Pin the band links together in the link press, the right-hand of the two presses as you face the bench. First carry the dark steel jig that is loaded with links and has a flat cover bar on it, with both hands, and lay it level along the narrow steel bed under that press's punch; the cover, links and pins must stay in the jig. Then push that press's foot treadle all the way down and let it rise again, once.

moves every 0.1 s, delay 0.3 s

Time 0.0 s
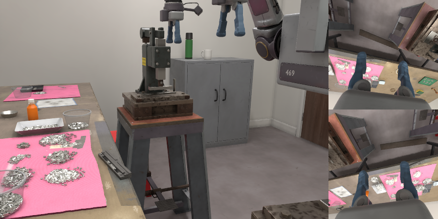C514 R510504500500600500530500405072e564447475 L542500426500600500530500405072e597447394

hold
B500496500
B500487500
B500473500
B500460500
B500449500
B500441500
B500436500
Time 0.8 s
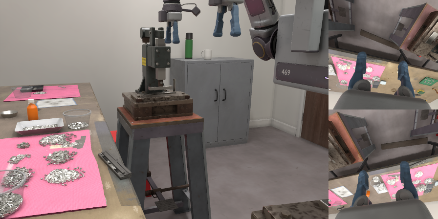C514 R507504511500600500530500405072e561447484 L538500438500600500530500405072e594447403

B500434500
B500435500
B500440500
B500447500
B500457500
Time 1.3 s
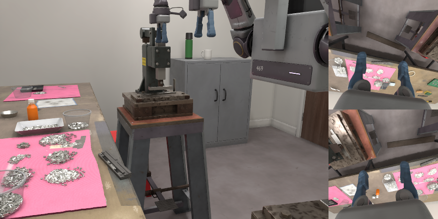C514 R498504540500600500530500405072e551447516 L529500467500600500530500405072e584447434

B500469500
B500483500
hold
hold
hold
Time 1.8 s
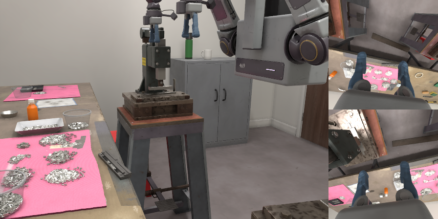C514 R492504560500600500530500405072e545447535 L523500487500600500530500405072e578447454

hold
hold
hold
hold
R499501494499502499500 L498502497501498500500
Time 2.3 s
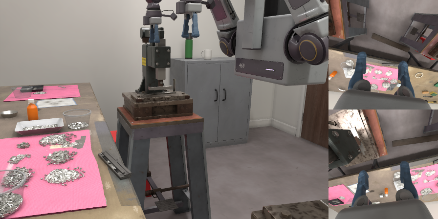C514 R492504559500600500530500405072e545447535 L523500486500600500530500405072e578447453

R497503487498504498500 L495504492502496499500
R494506473497509496500 L490507484505492499500
R490509461495513494500 L485510477507488498500
R488511450493517492500 L482513471510484497500
R486512443492520491500 L479514467512481497500
R486513441491521490500 L479515466513479496500
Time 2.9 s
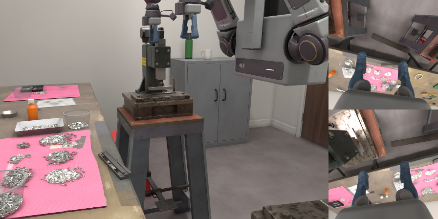C514 R491506555503600498525497403072e545447536 L522501483501600503534502406072e576448449

R486512442491522490500 L479515466513478496500
R487511444490523490500 L479514468513478496500
R487510446490523490500 L480513470513478496500
R487510447490524490500 L480513470513478496500
R487511447490524490500 L480513470513478496500
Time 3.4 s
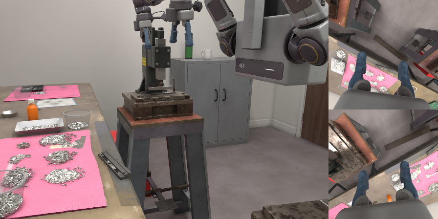C514 R485510534513598486498486401072e538450544 L514506471503598519558514419072e568452433

R487511448490524490500 L480513471513478497500
R487511449490523489500 L480513471513478497500
R487510449490523489500 L481513471513478496500
R486510450490523490500 L481513471513478496500
R486510450490524490500 L480513471513478496500
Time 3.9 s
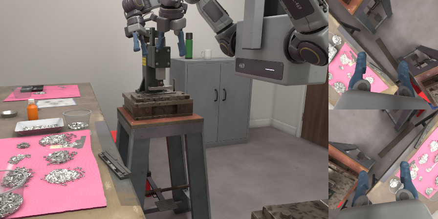C514 R480515511520593468462477410072e529457548 L505512459499592538581523446072e565460419

R486511450490524490500 L480512472513478496500
R486511450490524490500 L480512472513478497500
R486511450490523490500 L480512472513478497500
R486510450490523490500 L480512471513478497500
R486510451490523490500 L480512471513478496500
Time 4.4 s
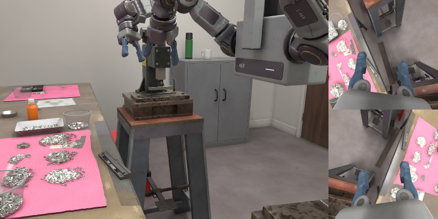C514 R475518494520585452436474428072e522465547 L498516449492585551593525473072e563469408

R486511451490524489500 L480512471513478496500
R486511451490524490500 L480512471513478496500
R486511451490524490500 L481512471513478496500
R485511451491523490500 L480512471513478497500
R485511451491523490500 L480512470513478497500
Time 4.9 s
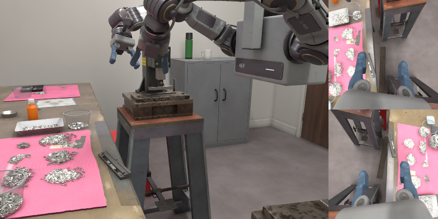C514 R470522475514576437414477454072e517474542 L490521438479576561597522506072e563478401

R485511451491523490500 L480512470513478497500
R485511451490524490500 L480512470513477496500
R486511451490524490500 L480512471513478496500
R487510455491522491500 L482511472512479496500
R488509460492520492500 L484510475511482497500
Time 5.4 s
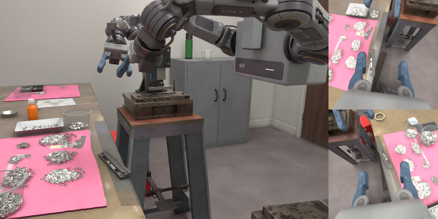C514 R463527454501566425402488487072e514483533 L481526426463565566591512540072e563487396

R490507468494516493500 L487508480509485498500
R492505477495512495500 L490506486506489499500
R495503486 L494503491
hold
hold
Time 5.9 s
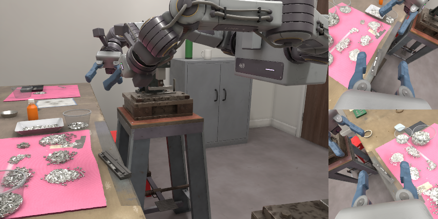C514 R459529441490559420401498511072e515492523 L476529417451559564580502560072e563493394

hold
R500501500
hold
hold
R500503500e501503499 L500503501e499505500
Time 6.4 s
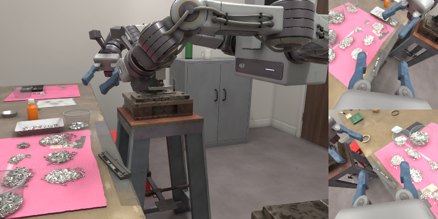C514 R458530438487557419401500516072e515493521 L475530415448558563578500563072e563494394

R500509500e501509499 L500509500e499510500
R500516500e501517499 L500517500e500518500
R500524500e500524499 L500525500e500525500
R500531500e500529500 L500531500e500530499
R500535500e499532500 L500535500e500533499
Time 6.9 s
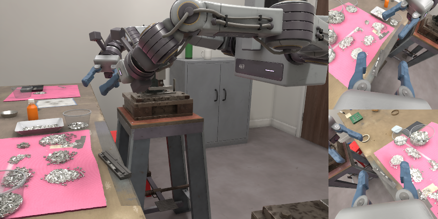C514 R458532438487557419401500516072e515495521 L475532415448558563578501563072e563496394

R500534500e500532500 L500534500e500532499
R500532500e500531500 L500532500e500532499
R500532500e500531500 L500532500e500531499
R500529500e500530500 L500530500e500530500
R500531500e500531500 L500531500e500531500
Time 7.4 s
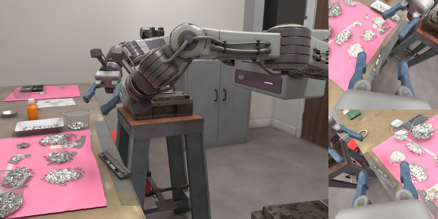C514 R458545438487557419401500516072e515507521 L475545415448558563578500563072e563508394

R500530500e500530500 L500530500e500531500
R500530500e500530500 L500529500e500530500
R500530500e500530500 L500530500e500530500
R500530500e500530500 L500530500e500530500
R500530500e500530500 L500530500e500530500
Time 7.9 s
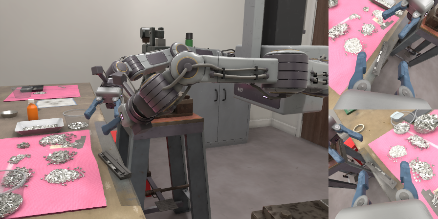C514 R458557438487557419401500516072e515519521 L475557415448558563578500563072e563520394

R500529500e500530500 L500530500e500530500
R500528500e500529500 L500528500e500529500
R500524500e500527500 L500524500e500527500
R500518500e501521500 L500517500e500521500
L500510500
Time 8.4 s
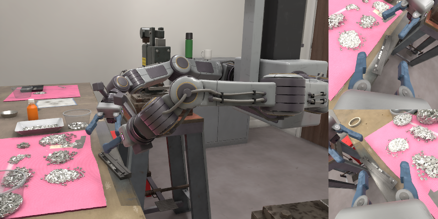C514 R458568438487557419401500516072e515531521 L475568415448558563578500563072e563532394

hold
hold
hold
L500502500
R501504500 L501504500
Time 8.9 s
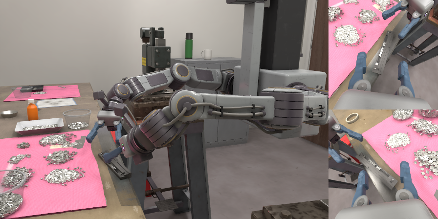C514 R458572438487557419401500516072e515536521 L475572415448558563578500563072e563537394

R502508500500499500500 L502508500
R503514501500498500500 L503514499
R504519501 L503519499
R504521501500498500500 L503521499
R504520501500498500493 L502520500501501500493
R503518502 L501518499
